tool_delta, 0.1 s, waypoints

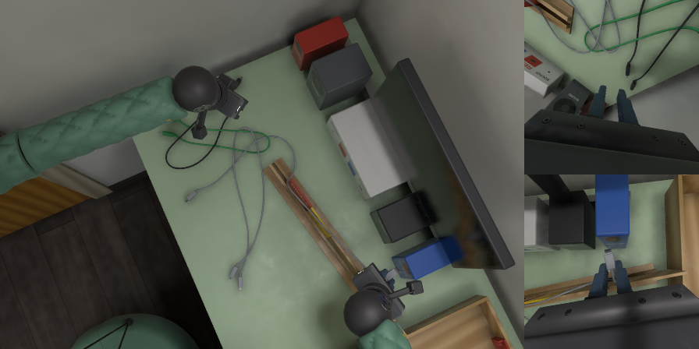R 294 1218 -39, 39 88 28, 58 1 -82, 15. L -37 1205 361, 35 92 17, -78 19 59, 21. Base. Camera 2133, 2 99 16, 100 -2 0

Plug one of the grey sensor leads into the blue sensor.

R482503543495500509485 L470535523474496507500 B499499500
